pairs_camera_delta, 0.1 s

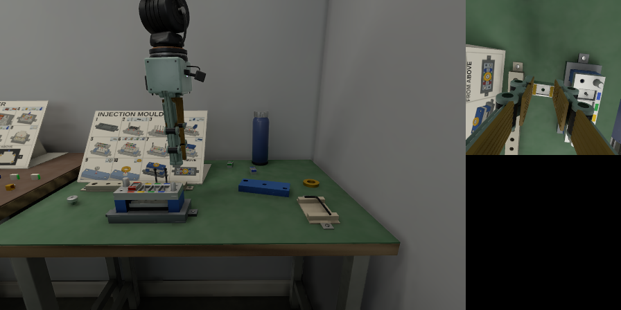R -151 -4 630, 2 96 30, -4 30 -95, 33. Base. Camera 1089, -1 -96 -28

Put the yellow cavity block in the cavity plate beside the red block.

position x=-30 y=+15 z=-40 rotation rx=-0.9 ry=-1.1 rz=+0.4 grip=-5
